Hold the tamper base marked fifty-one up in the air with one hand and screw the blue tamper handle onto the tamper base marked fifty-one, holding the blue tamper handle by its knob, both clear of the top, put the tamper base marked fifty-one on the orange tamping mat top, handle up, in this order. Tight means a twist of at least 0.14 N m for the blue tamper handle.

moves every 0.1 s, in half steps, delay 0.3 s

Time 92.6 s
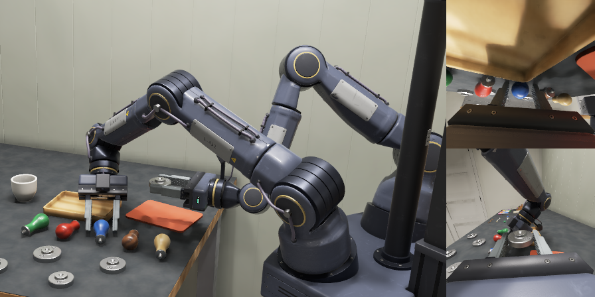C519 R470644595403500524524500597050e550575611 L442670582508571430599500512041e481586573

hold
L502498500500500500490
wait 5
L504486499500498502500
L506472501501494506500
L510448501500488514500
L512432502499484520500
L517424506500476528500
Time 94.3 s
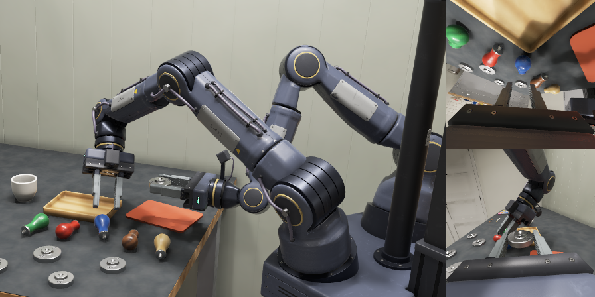C519 R470644595403500524524500597050e550575611 L445654583506572431593520529031e487574571

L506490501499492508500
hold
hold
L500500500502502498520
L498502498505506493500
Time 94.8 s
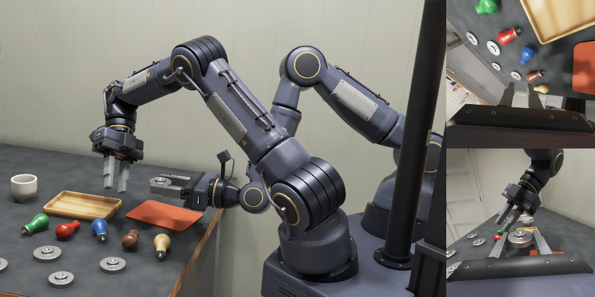C519 R470644595403500524524500597050e550575611 L449645584503573432575544550026e492567571

L492508499510512485500
L488514498515516476500
L479526497522522469500
L477532497526528466500
L478534499526528468500
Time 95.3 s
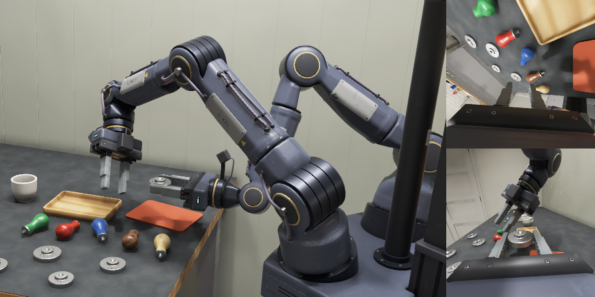C519 R470644595403500524524500597050e550575611 L448646584504575434579538549042e491567569

L482532498521524475500
L488526498516516482500
L494518499511510489500
L498506500505506495500
L502502500502502500500
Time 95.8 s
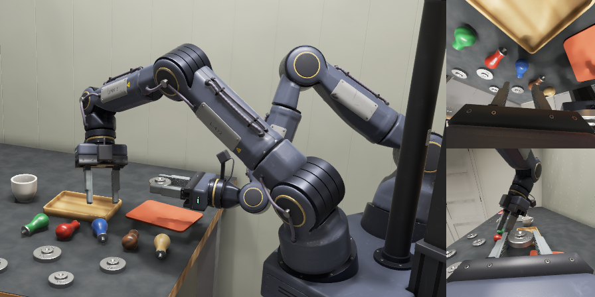C519 R470644595403500524524500597050e550575611 L442654584513585449594507534046e484571563

hold
hold
L502496500
hold
hold
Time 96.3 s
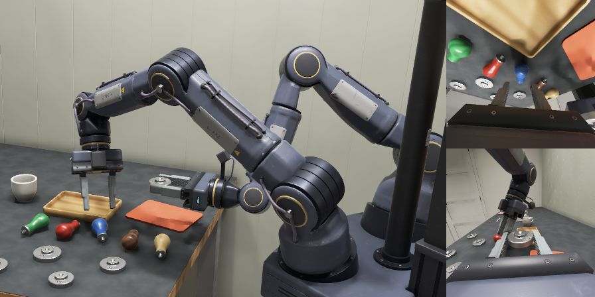C519 R470644595403500524524500597050e550575611 L441657583515587452595500530046e483573561

hold
L502508500
L502520500
L504536499
L504546499
L502546500
L502540500
L502528500
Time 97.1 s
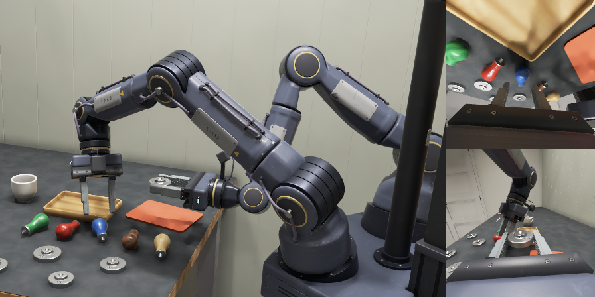C519 R470644595403500524524500597050e550575611 L441661584515587452595500530046e482575562

L502514500
L502504500
hold
hold
L504498501500500500480
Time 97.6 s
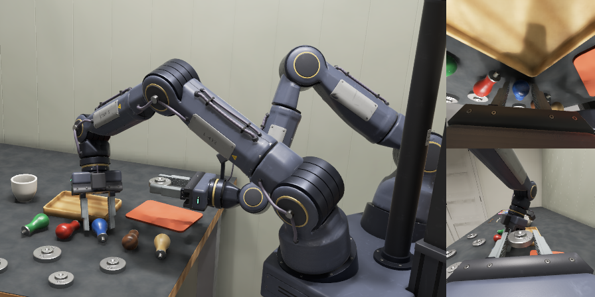C519 R470644595403500524524500597050e550575611 L441670584515586452595500530046e480579564

hold
hold
hold
hold
hold
hold
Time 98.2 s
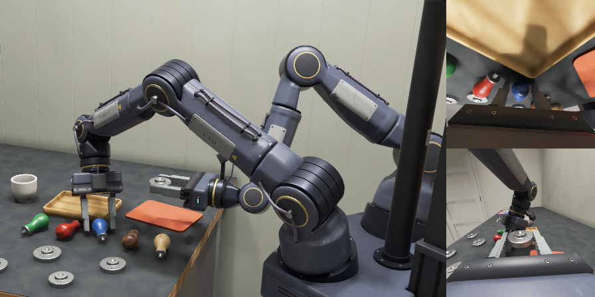C519 R470644595403500524524500597050e550575611 L441670584515587452595500530041e480579564

hold
L502498498500500500490
hold
hold
hold
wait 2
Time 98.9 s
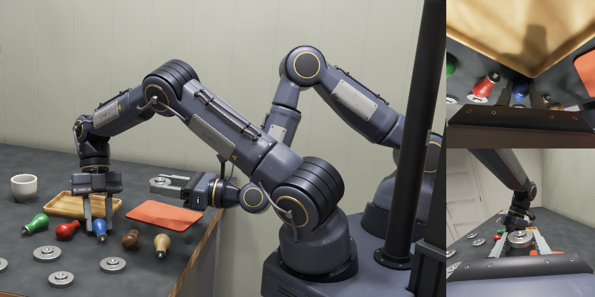C519 R470644595403500524524500597050e550575611 L441670584515586452595500530034e480579564

hold
L504486501502500500500
L506472501504500499500
L510450503510502499500
L515432504516504498500
L523418507528506496500
L532414510535508493500
L542414515547512492500
L549418518556516493500
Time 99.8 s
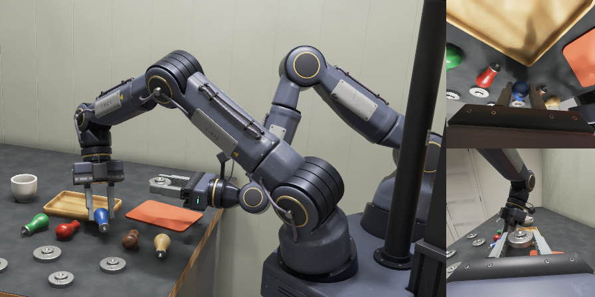C519 R470644595403500524524500597050e550575611 L442662584515589458596497529034e482572559

L551422518562518494500
L551420520564518496500
L551426520564518496500
L551430520564516498500
L551444520563516502500
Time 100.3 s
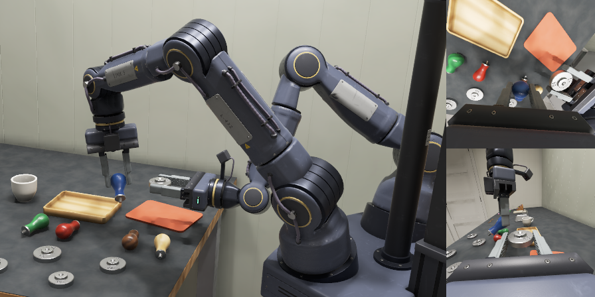C519 R470644595403500524524500597050e550575611 L452641588517599496598484513034e493554537

L551458520561516504500
L551470518563514506500
L546478514559512506500
L540488511553510507500
L534494510541508507500
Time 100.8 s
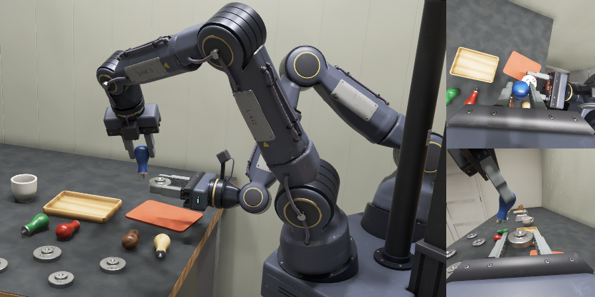C519 R470644595403500524524500597050e550575611 L465626594519587546598485488034e508545518

L521504507527504507500
L515508504517502504500
L508510501
L504508499
hold
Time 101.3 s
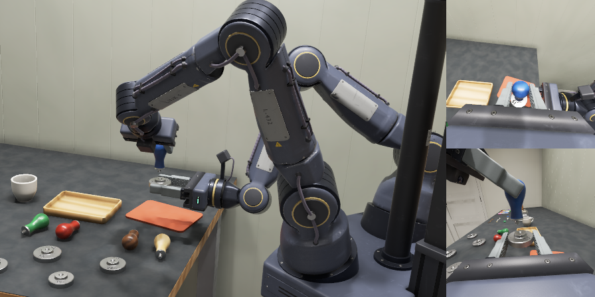C519 R470644595403500524524500597050e550575611 L473623597518563576597499477034e514543513

L504500499
hold
hold
hold
L502500500
L502502500
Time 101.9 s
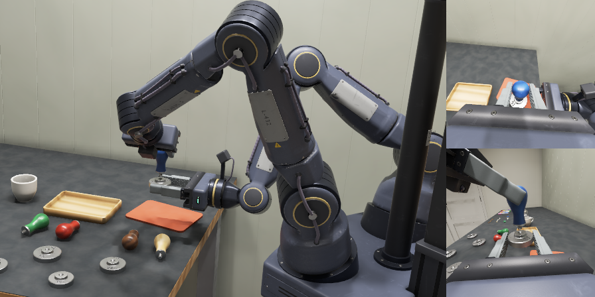C519 R470644595403500524524500597050e550575611 L474625597518560578597500477034e513543513

L502506498
L502508498
L502508498
L504506499
L504504499
L504502499500506500500
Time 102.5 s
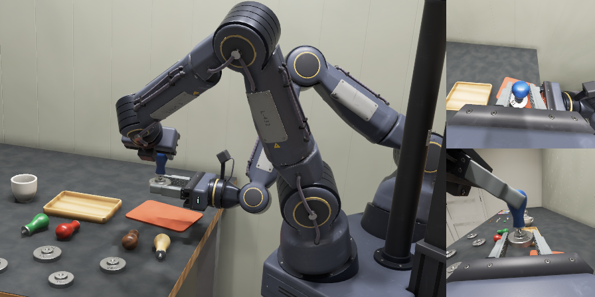C519 R470644595403500524524500597050e550575611 L474627597518560578597500477034e512544513

L504500499500528500500
L506500499500552500500
L506500499500564500500
L508500497500568500500
L510498497502570500500
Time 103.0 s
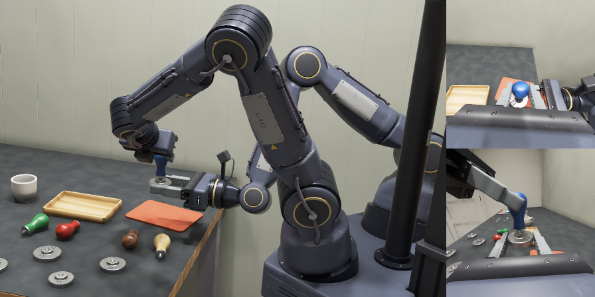C519 R470644595403500524524500597050e550575611 L474628597528560575594500465034e509545513

L509500495502570500500
L507500495500570500500
L505500495500562500500
L506500497500542500500
hold
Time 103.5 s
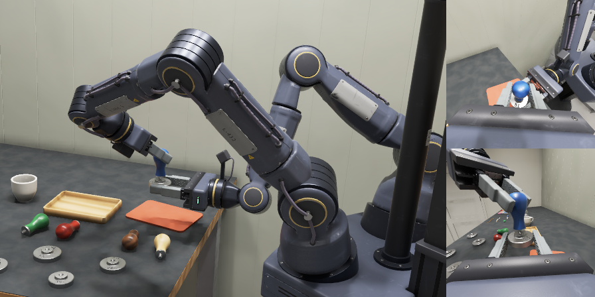C519 R470644595403501524524499597050e550575611 L475628596566560545557500418034e490557520

hold
L504498498
L504500499500500500510
L504500499500500500508
hold
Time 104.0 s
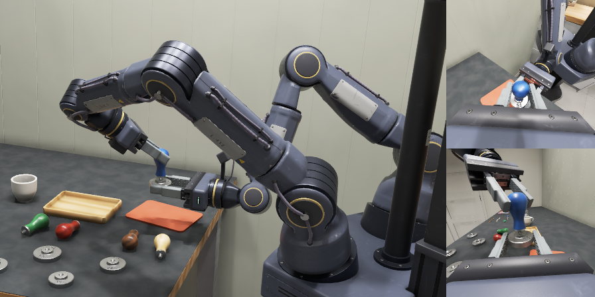C519 R470644595403501524524499597050e550575611 L475628595575560528535500406034e483564527

R502496500
L502498500498498502500
L502498500489494509500
L502500500477486521500
L502504502459472540500
L500506500445456558500
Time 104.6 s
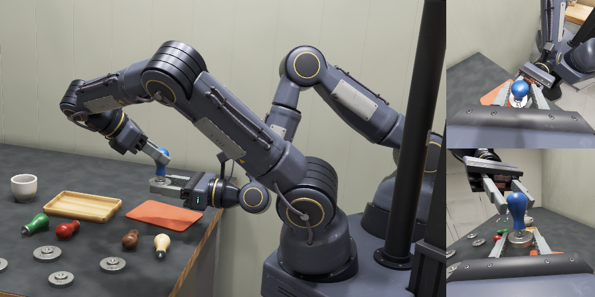C519 R470644596403500524524500597050e550575611 L475628595575560528535500406042e483564527

L498506498441442570500
L496502497445434574500
L494498497454422564500
L496496499468410549500
L498498498479394527500
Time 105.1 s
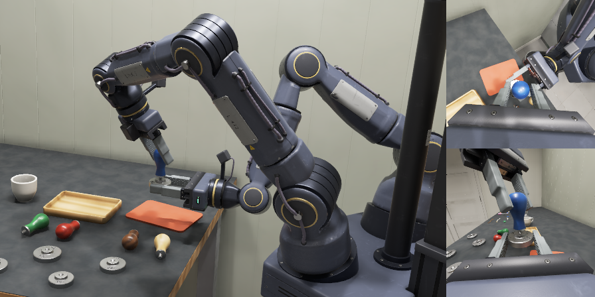C519 R470644595403500524524500597050e550575611 L475630595540590516564485424042e498550528

L500498498491386511500
L502498500498380502500
L504498499500380500500
L504498499500380498500
L504498499500378500500
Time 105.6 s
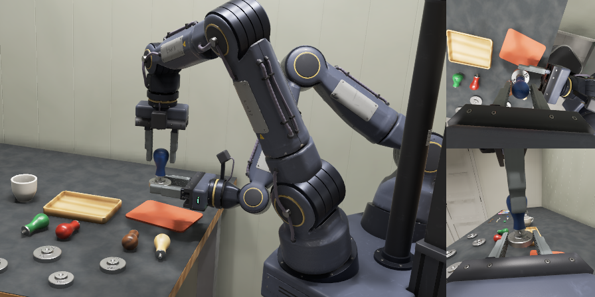C519 R470644595403500524524500597050e550575611 L473630595500600500600500500042e509543531

L502498500500378500500
L504498499500378500500
L502498500500378500500
L504498499500380500500
L502498500500380500500
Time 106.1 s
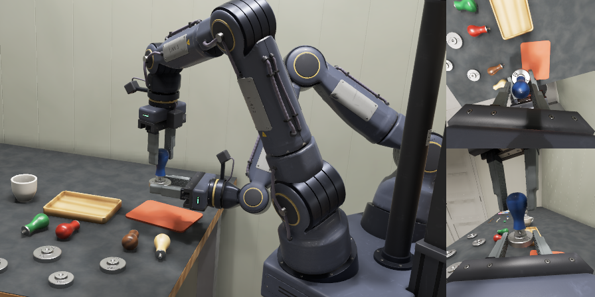C519 R470644595403500524524500597050e550575611 L473630595500600500549500587042e511542532

L504498499500382500500
L502498502500380500500
L504498501500380500500
L504498499500380500500e503500506
L504498499500382500500
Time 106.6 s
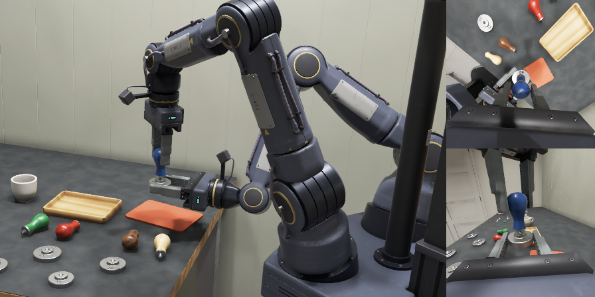C519 R470644595403500524524500597050e550575611 L473630594500600500447500585042e514541534

L502498498500384500500
L502498500500394500490
L502498500500416500500
L502498500500446500500
L502498500500472500500
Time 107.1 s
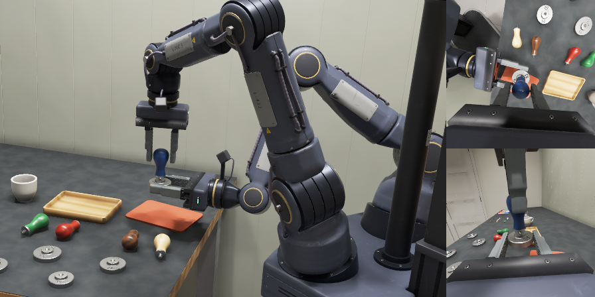C519 R470644595403500524524500597050e550575611 L473630594500600500400500497042e515540536

hold
hold
L504498499500500502495
hold
hold
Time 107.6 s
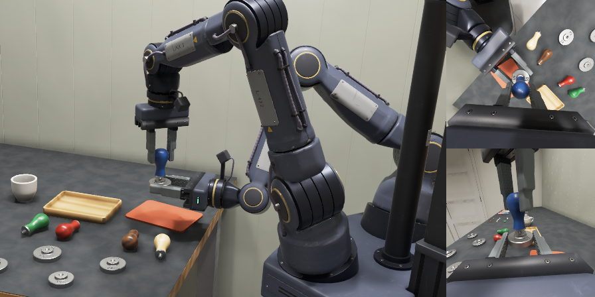C519 R470644595403500524524500597050e550575611 L473630595501600500411501454035e516540537

hold
L502500500500546500500
L502500500500590500500
L502498500500618500500
L504498499500622502500
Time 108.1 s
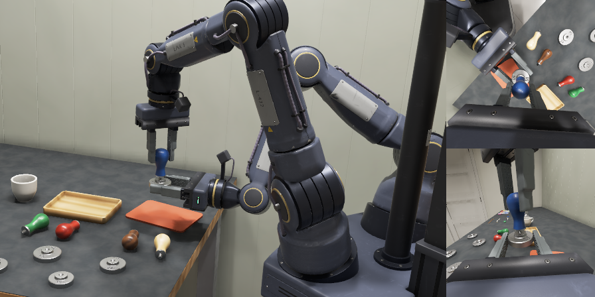C519 R470644595403500524524500597050e550575611 L473630595500600500411500454035e517540537

L504498499500628502500
L504500499500624500500
L502500500500628500500
L504498499500626500500
L504498499500626500500
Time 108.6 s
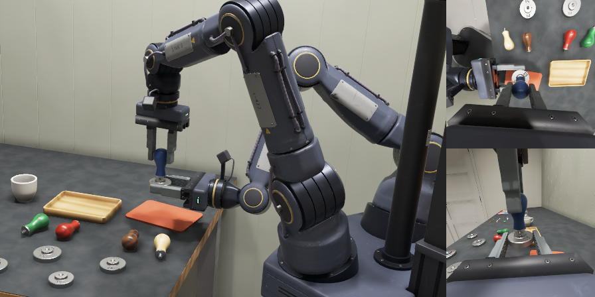C519 R470644595403500524524500597050e550575611 L473630595500600500411500545035e514540535

L504500499500628500500
L504500499500626500500
L504498499500628500500
L504498499500626502500
L502500500500626502500
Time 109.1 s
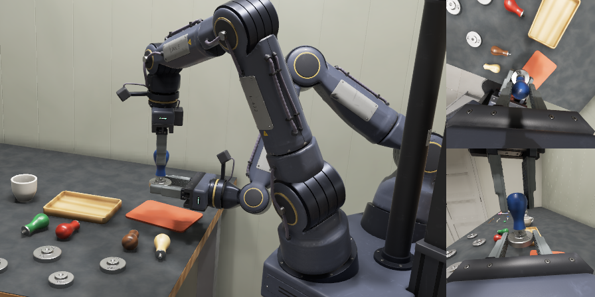C519 R470644595403500524524500597050e550575611 L473630595500600501502499600035e512541533

L502500500500628500500
L502500498498624500500
L504498498500626502500
L504498498500628502500
L502498500500628500500
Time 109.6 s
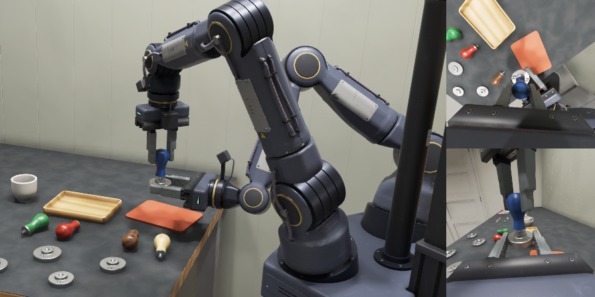C519 R470644595403500524524499597050e550575611 L473630595501600501591499542035e510543531

L502500500500628500500
L502500500500626500500
L504498498500628502500
L502498498500628502500
L502498500500628500500
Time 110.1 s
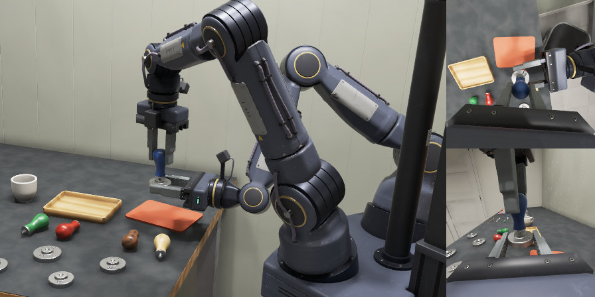C519 R470644595403501524524499597050e550575611 L473630595501600500578500437035e507544530

L502500500500628500500
L502498500500624500500e483510490
L504498499500622502500
L502500500500604502510
L502500500500528500506
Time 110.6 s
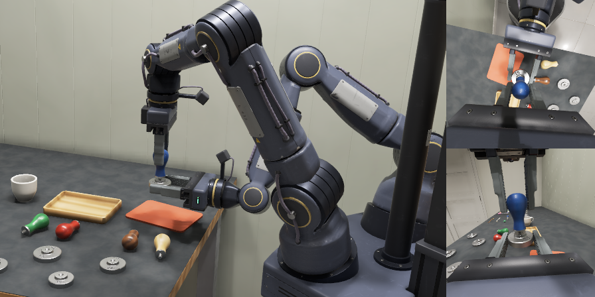C519 R470644595403501524524500597050e550575611 L473630595501600500477500403035e505545528

L502498500500446500500
L504498499500394500500
L504498499500378500500
L502498500500374500500
L502498500500372500500
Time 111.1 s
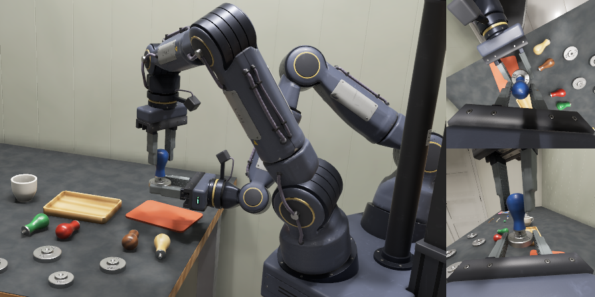C519 R470644596403500524524500597050e550575611 L473630595500600500436500423044e503546526

L504498499500372500500
L504498499498372500500
L504498499500374500500
L502498502500376500500
L502498500500372500500
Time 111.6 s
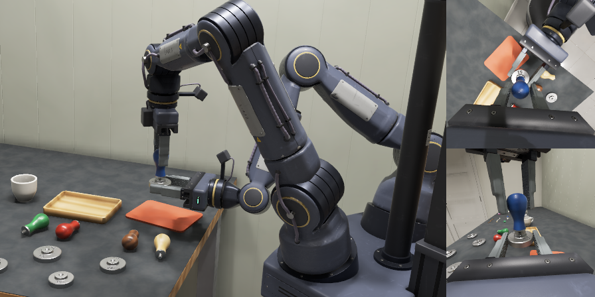C519 R470644595403500524524500597050e550575611 L473630595500600501540500408041e506544528

L504498499500372500500
L504498499500372500500
L504498499500372500500
L502498500500374500500
L502498500500374498500
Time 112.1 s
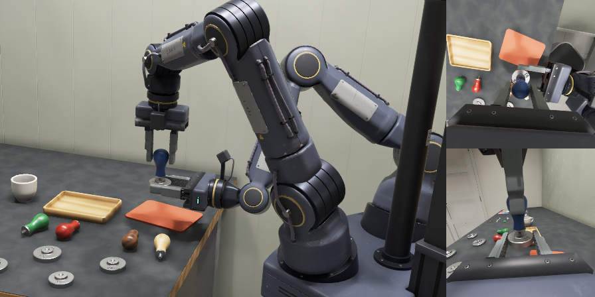C519 R470644595403500524524500597050e550575611 L473630595500600500600500495041e509543530

L502498500500374498500
L504498499500372500500
L504498499500374500500
L502498500500374500500
L502498500500374500500
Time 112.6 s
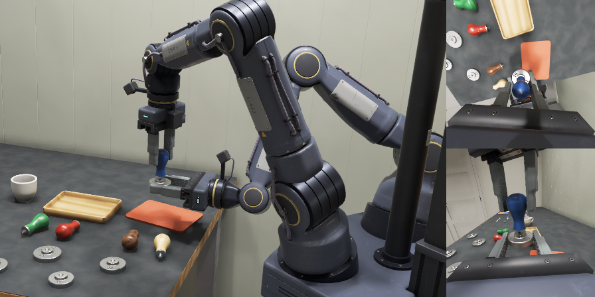C519 R470644595403500524524500597050e550575611 L473630595501600500548499588041e511542532

L502498502500372500500
L504498499500372500500
L504498499500372500500
L504498499500376500500
L502498500500374500500
